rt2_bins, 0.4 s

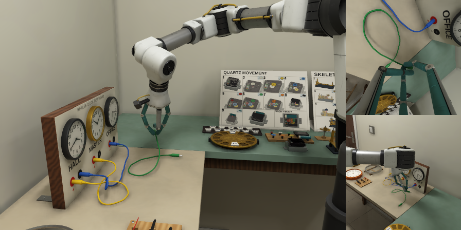R 495 -383 97, 10 -42 -90, 21 -88 43, 15, tips 0 28 181, 6 4 199, -6 4 200. Camera 405 567 433, 3 -96 -27, -100 -3 0

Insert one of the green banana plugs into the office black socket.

0 140 121 126 128 126 207 212 128 128 128 128 128 128 128 128 128
